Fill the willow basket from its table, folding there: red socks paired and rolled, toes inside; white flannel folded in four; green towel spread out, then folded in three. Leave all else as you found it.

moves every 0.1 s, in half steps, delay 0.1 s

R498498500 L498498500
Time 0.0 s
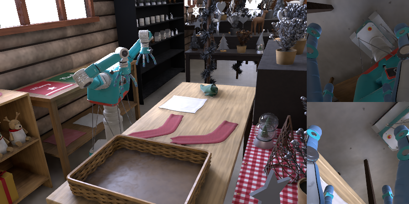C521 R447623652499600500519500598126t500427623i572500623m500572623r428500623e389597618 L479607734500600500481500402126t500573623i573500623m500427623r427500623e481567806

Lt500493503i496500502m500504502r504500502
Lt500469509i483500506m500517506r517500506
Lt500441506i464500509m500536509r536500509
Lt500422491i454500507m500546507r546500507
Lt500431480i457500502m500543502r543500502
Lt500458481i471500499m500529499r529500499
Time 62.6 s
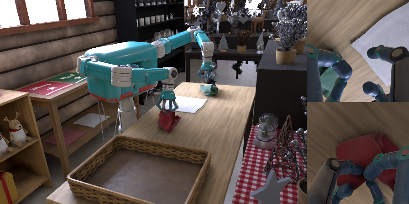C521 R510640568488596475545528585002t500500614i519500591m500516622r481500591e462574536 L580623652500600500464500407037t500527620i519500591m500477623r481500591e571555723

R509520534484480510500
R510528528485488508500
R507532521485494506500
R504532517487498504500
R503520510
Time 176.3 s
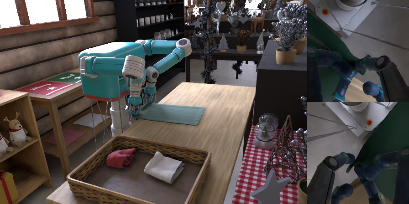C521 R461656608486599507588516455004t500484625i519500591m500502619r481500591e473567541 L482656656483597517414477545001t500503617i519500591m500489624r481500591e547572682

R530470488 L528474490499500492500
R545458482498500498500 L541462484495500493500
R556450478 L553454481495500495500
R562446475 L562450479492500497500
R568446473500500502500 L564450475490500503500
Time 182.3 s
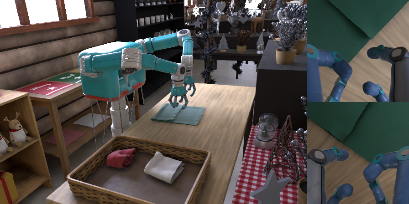C521 R527638580500600500589500454037t500472621i519500591m500523623r481500591e472558541 L546638631500600500411500546037t500527621i519500591m500477623r481500591e550558699

R500498500 B522500522
R506500499500500500500 B531501532
B530501533
B519502519
hold
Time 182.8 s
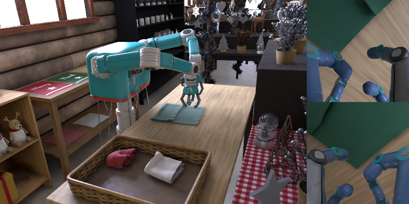C521 R546638584499600500593501463037t500472621i519500591m500523623r481500591e494558539 L559638636499600500407499537037t500527621i519500591m500477623r481500591e556558705

hold
hold
R502500500
hold
hold
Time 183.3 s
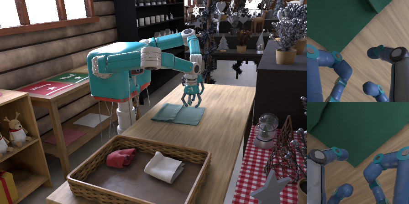C521 R545638583500600500592500462037t500472621i519500591m500523623r481500591e493558539 L559638635499600500408499539037t500527621i519500591m500477623r481500591e557558703

hold
hold
hold
R498498500500498500500 L498498500500502500500 B500500500
R498496500500488500500 L498496500500512500500
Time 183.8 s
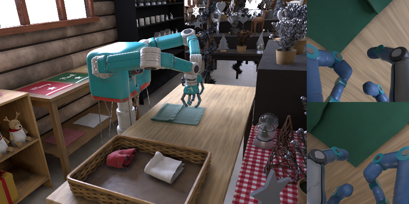C521 R545638583500600500593500462037t500472621i519500591m500523623r481500591e493558539 L559638635499600500408499539037t500527621i519500591m500477623r481500591e557558703

R498496498500474500500 L500496498500526500500
R501498494500458500500 L503498494500540500500
R501500494500448502500 L505498493500552502500
R499500494500444502500 L505498493500556502500
R499498494502442500500 L503500492500558502500
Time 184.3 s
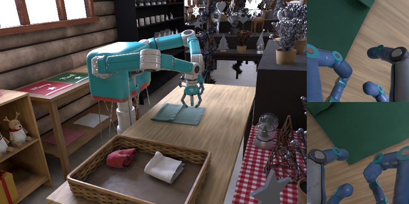C521 R545638581499600500600501501037t500472621i519500591m500523623r481500591e493560537 L560638633498600500430499571037t500527621i519500591m500477623r481500591e558561702

R499498492502440500500e499504496 L503498492500560500500e500502488
R501498492500440502500 L503498492500558500500
R501498494500440500500 L505498493498558502500
R499500496502440500500 L503500494498558502500
R501498494502440500500 L503498492500560502500
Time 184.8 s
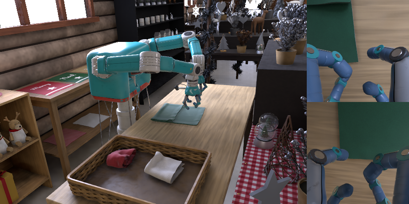C521 R546638579498600501583501555037t500472621i519500591m500523623r481500591e492562536 L561638631498600501479499598037t500527621i519500591m500477623r481500591e558563700

R501498492502440502500 L503498490500560502500
R501498492502440502500e500502500 L503498492498558502500
R499498494502440500500 L505498493498558502500
R499498494502440500500 L505498493498560502500e499504490
R499500494502440500500 L503498492498560502500e499502492
